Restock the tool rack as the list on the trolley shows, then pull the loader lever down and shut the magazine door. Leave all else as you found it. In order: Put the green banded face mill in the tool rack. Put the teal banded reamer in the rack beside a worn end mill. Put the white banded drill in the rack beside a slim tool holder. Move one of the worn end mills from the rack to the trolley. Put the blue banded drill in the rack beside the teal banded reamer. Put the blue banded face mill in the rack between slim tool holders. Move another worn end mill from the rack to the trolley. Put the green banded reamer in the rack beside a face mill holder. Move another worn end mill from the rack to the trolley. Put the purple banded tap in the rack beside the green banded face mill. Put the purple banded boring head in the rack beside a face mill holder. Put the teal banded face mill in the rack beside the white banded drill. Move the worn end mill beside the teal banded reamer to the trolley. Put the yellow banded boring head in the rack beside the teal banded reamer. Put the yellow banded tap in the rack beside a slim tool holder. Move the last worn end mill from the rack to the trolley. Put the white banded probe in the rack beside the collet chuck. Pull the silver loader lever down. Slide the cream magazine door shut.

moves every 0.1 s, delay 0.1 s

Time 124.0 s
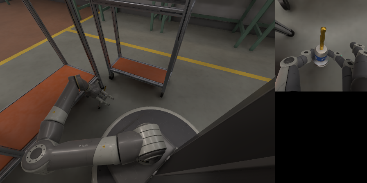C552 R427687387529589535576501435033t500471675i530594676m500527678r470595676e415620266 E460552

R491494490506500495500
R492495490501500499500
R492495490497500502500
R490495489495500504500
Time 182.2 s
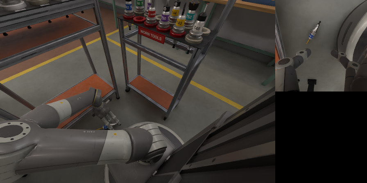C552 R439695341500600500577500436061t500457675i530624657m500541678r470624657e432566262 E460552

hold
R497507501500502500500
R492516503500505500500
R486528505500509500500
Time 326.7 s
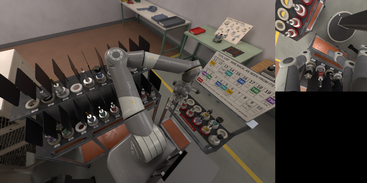C552 R575669363499600499446499416040t500467676i530619662m500530678r470622659e475585363 E460552

R561531491500508499500m500501500
R561531491500509499500t500499500m500501500
R561530492500509499500m500501500e561525512
R561530492501509498500t500499500m500501500
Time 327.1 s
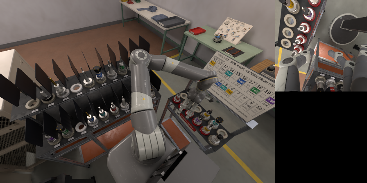C552 R601683359499600499435499424041t500466676i530619662m500531678r470622659e502592373 E460552

R561531491501509498500m500501500
R559530491501508499500t500499500m500501500
R554528492500507499500t500499500
R544522494500506499500
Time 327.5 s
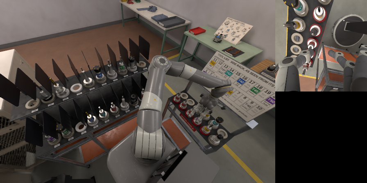C552 R627695355499600500426499432043t500466676i530619662m500532678r470622659e530602373 E460552

R530515497501504498500
R517509498501503498500
R507504500
hold
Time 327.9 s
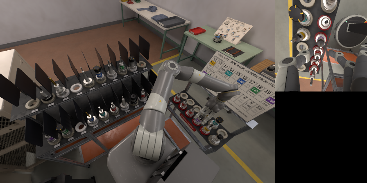C552 R638701354500600500422499437044t500465676i530619662m500532678r470622659e544607370 E460552

hold
hold
R500510500e500508501
R500522500e502515501
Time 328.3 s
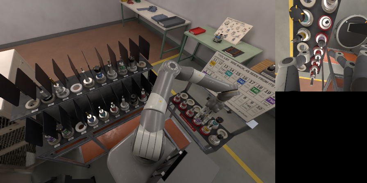C552 R638702354500600500422500437044t500465676i530619662m500532678r470622659e544608370 E460552

R499536500e503522501
R500543500e505528500
R500538499
R500526499t500504500m500496500r500502498
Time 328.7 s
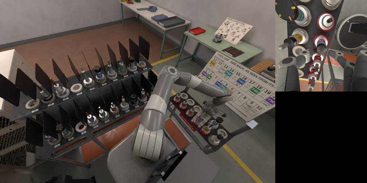C552 R638718354500600500422500437044t500465676i530619662m500532678r470622659e545617370 E460552

R499513500t500512500m500488500
Rt500512500
R500500500t500512500m500488500r500503497
Rt500504498i500505496m500491497r500502498
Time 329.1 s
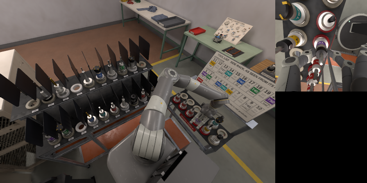C552 R638723354500600500422500437030t500473677i530619662m500526679r470621660e546622370 E460552

Rt500513494i500501499m500476489r500499500
Rt500522489i500497502m500462480r500496503
Rt500524489i500493506m500462481r500494505
Rt500526489i500494505m500460481r500495504
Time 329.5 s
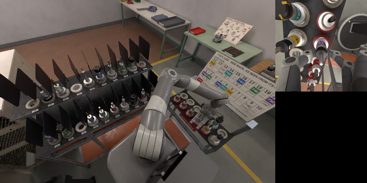C552 R638723354500600500422500437027t500474675i530615665m500524678r470615665e546622370 E460552

Ri500496503r500496503
Ri500496503
Rr500497502
R500497500
R500494500
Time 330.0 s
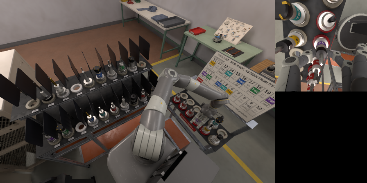C552 R638723354500600500422500437027t500475675i530609669m500524678r470610669e546622370 E460552

R500488500
R500480500i500499501r500498501
R500468500
R500456500
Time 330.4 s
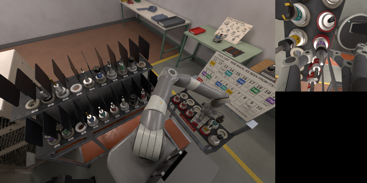C552 R638720354500600500422500437027t500474675i530609670m500524678r470608670e545620370 E460552

R500454499m500460480r500497502
R499459499e496482500
R499470499e497490500
R500479500e499490499
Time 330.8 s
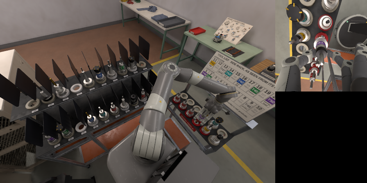C552 R638704354500600500422500437027t500474675i530608670m500524678r470605672e543610371 E460552

R500487500e500492499
Re501495499
hold
hold
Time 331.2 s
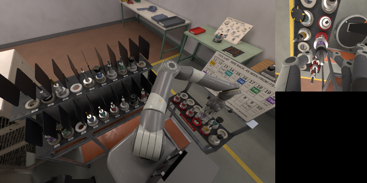C552 R638699354500600500422500437027t500474675i530608670m500524678r470604673e543607370 E460552

hold
hold
R497489498
R495482497500499500500
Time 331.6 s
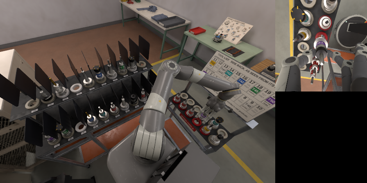C552 R638699354500600500422500437027t500474675i530608670m500524678r470604673e543607370 E460552

R489474494500496500500
R481469492500492500500
R472461492500488500500
R466454494500486500500
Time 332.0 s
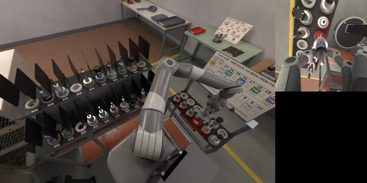C552 R633690352500600500427500432027t500474675i530608670m500524678r470604673e538602371 E460552

R462449500500486500500
R461447507500486501500e459473499
R462447514499486501500e459476497
R463449520499486501500e459474493
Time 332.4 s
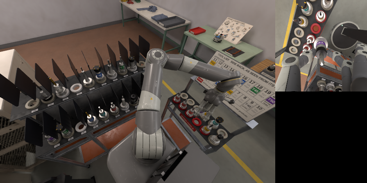C552 R618671352501600501443501418027t500474675i530608670m500524678r470604673e521590372 E460552

R464449524500487501500e460473490
R464449525500487501500e462473487
R465450527500486501500e464473485
R465451528500486501500e467474483
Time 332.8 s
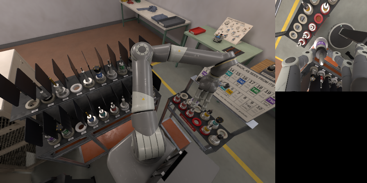C552 R602650362500600500461500408027t500474675i530608670m500524678r470604673e503580368 E460552

R466450528500486500500e470475481
R466450528500486500500e473475479
R464451528500486501500e476475477
R463452529500486501500e479476477
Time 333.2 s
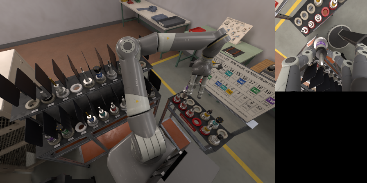C552 R587631374501600500481500402027t500474675i530608670m500524678r470604673e489570360 E460552

R462456531500486501500e481478477
R459460534500485500500e483480478
R456466536500485500500e484484479
R454471537500485501500e486486481
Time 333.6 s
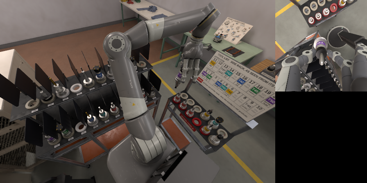C552 R570613387501600500502500400027t500474675i530608670m500524678r470604673e479562351 E460552

R452477538501485501500e488489485
R452482539501485501500e489493488
R450488540500485501500e492496491
R450492540500485501500e495499495
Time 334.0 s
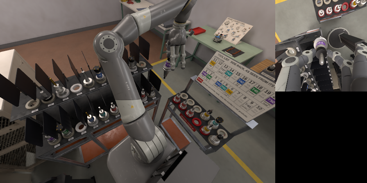C552 R550605404500600500525500403027t500474675i530608670m500524678r470604673e473558345 E460552

R451495542501486501500e498501499
R454496543501487500500e502503503
R458496544501491500500e509504509
R463496545501495501500e516506514
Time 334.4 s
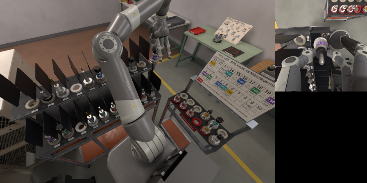C552 R529604422501600499545499411027t500474675i530608670m500524678r470604673e472559345 E460552

R469495543e523507517
R475495539501499501500e526510519
R481498533e526512519
R485503528e523513517
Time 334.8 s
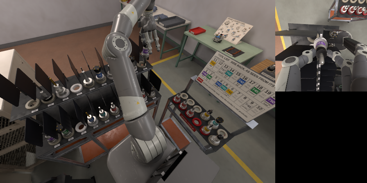C552 R514604441501600499549499413026t500474675i530608670m500524678r470604673e480564353 E460552

R489512519e511513511
R493521511t500525490m500459479r500501499e496513505
R497528504e485512501
R500531500e480511499
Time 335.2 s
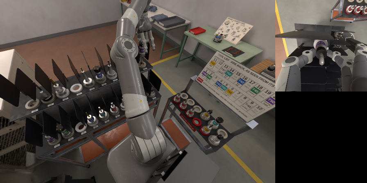C552 R509611450500600499549499413027t500474675i530608670m500524678r470604673e485570358 E460552

R501530499m500460479r500498501e482512499
R501527499e485511498
R501520498r500496502e488509499
R500512498e492507500
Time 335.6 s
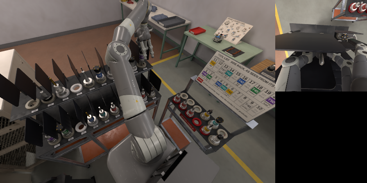C552 R509626451500600500549500413027t500474676i530608670m500524678r470603673e477576359 E460552

R500507498e495504499
R500509498t500519493m500469486r500498501e496502499
R500505499t500507498m500489496r500501500
Rt500499500m500501500
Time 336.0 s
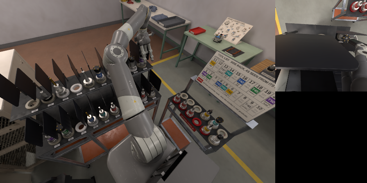C552 R509633451500600500549500413027t500474676i530608670m500524678r470600674e474578359 E460552

Rt500498500m500502500
Rt500497500m500503500
Rt500497500m500504500
R500500499t500493500i500508494m500507500r500510494
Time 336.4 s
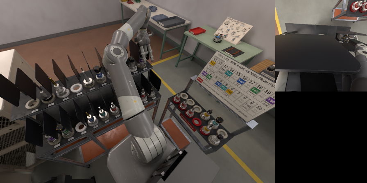C552 R509633451500600500549500413032t500471676i530608670m500526678r470602674e474578359 E460552

Ri500509494r500515489
Rt500496500i500509493r500513491
Ri500509493r500507494
R499500500i500508493r500507495
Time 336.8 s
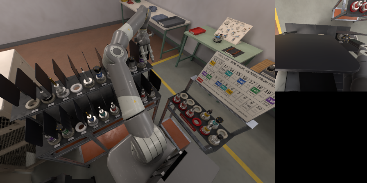C552 R509633451500600500549500413045t500465676i530616664m500533678r470612668e474578359 E460552

Ri500509492r500507495
Ri500505496r500512490
R500500499i500505496
hold
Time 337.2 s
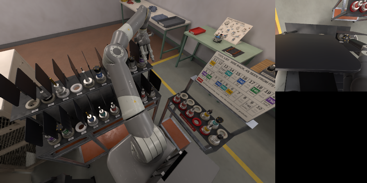C552 R509633451500600500549500413045t500465676i530621660m500533678r470618663e474578359 E460552

R500495500i500502498
R500487500
R501474500i500502498
R501459500
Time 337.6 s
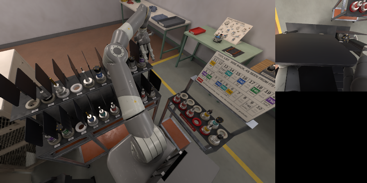C552 R509630450500600500549500413045t500465676i530623659m500533678r470624657e475577359 E460552

R502448498
R505443496
R515449491500504500500
R528462483500511501500
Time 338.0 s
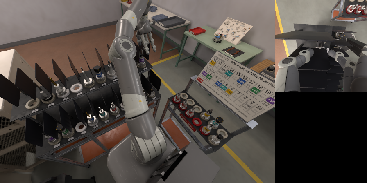C552 R509609450500600500549500413045t500465676i530623659m500533678r470625657e485568358 E460552

R539478475500516501500t500499500m500501500
R548490469500519500500
R553497466500520500500e495490490
R555500466499520500500t500499500m500501500e499493494
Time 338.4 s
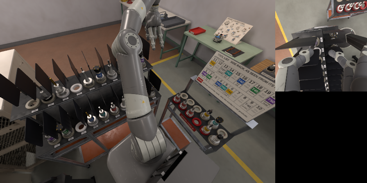C552 R526598440500600501529501404046t500464676i530623659m500534678r470625657e489560353 E460552

R556502466499521500500t500498500m500501500e504494496
R556504465499521500500e506496498
R555508465499521499500m500502500e507500502
R554512466499521499500e509503504
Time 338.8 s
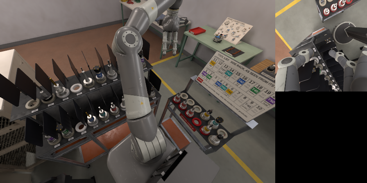C552 R550599425499600500497500400048t500463676i530623659m500535678r470625657e490557351 E460552

R553518467500522499500t500499500e511506507
R552522467500522499500e512509510
R550526468499521499500t500498500m500501500e514512513
R548531470499521499500e516515515
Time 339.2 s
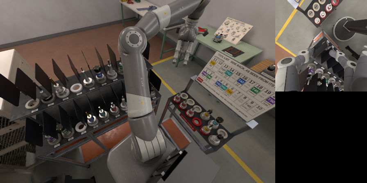C552 R573606410499600501465500406051t500462676i530623659m500536678r470625657e495559354 E460552

R546536472500521499500m500502500e517518516
R544539473500521499500e519520516
R542541473500521499500t500498500e522522517
R542542474500520499500
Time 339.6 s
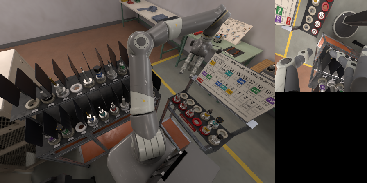C552 R594621397499600500437500422053t500461676i530623659m500537678r470625657e504566360 E460552

R542543475500520499500m500501500
R542543474500520499500
R542542473500520499500t500499500m500502500
R542542474500521499500e535526508
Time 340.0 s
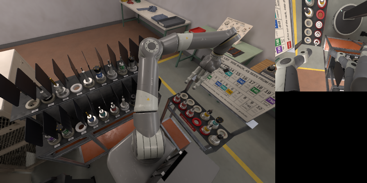C552 R613640385499600500416500446056t500459676i530623659m500538678r470625657e516576366 E460552

R542542475500521499500t500498500e537527506
R542543475500520499500e539527503
R542543474500520499500m500501500e540526500
R542542473500520499500e540527497
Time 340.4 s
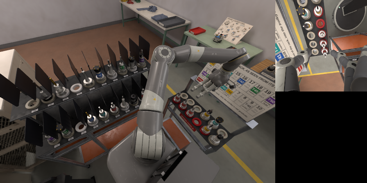C552 R631659373499600500403499475058t500458676i530623659m500540678r470625657e533586368 E460552

R542542474500520499500t500498500m500502500
R542543475500520499500
R543543475501520499500
R542543475501520499500
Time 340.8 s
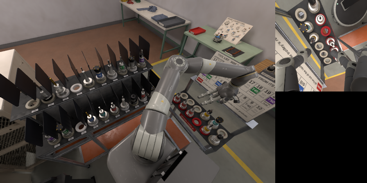C552 R650678361499600499400499506061t500457676i530623659m500541678r470625657e552598365 E460552

R540541476500519499500t500499500m500501500
R536537478500517499500
R529529483501514499500
R520520489501510499500e517519487
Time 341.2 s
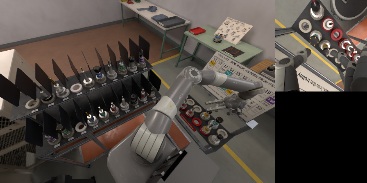C552 R667696350499600499406499534062t500456676i530623659m500542678r470625657e571609355 E460552

R511511495501505499500e508511493
R504505499
R501500500500500499500
R500499501
